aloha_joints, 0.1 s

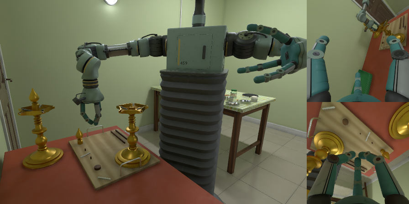R joints 78 61 -90 110 -130 101 -49, 435 -336 187, -4 -3 -100, -38 -92 4, 7, tips 0 -15 147, 9 5 147, -8 4 147. L joints 45 84 -48 118 -27 50 147, 411 224 453, 25 -96 -10, -88 -18 -43, 142, tips 0 82 147, 71 -41 147, -71 -41 147. Torso joints 468. Base. Camera 974 185 459, -88 -40 -25, -41 91 1
[0.788, 1.461, -0.839, 2.066, -0.467, 0.870, 2.565, 1.00, 0.000, 0.082, 0.147, 0.071, -0.041, 0.147, -0.071, -0.041, 0.147, 1.356, 1.059, -1.575, 1.915, -2.274, 1.771, -0.860, 0.05, 0.000, -0.015, 0.147, 0.009, 0.005, 0.147, -0.008, 0.004, 0.147, 0.468, 0.000, 0.000, 0.000]

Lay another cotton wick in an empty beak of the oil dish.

[0.788, 1.461, -0.839, 2.066, -0.467, 0.870, 2.565, 1.00, 0.000, 0.082, 0.147, 0.071, -0.041, 0.147, -0.071, -0.041, 0.147, 1.244, 1.092, -1.586, 1.829, -2.275, 1.594, -0.974, 0.05, 0.000, -0.015, 0.147, 0.009, 0.005, 0.147, -0.009, 0.005, 0.147, 0.468, 0.000, 0.000, 0.000]
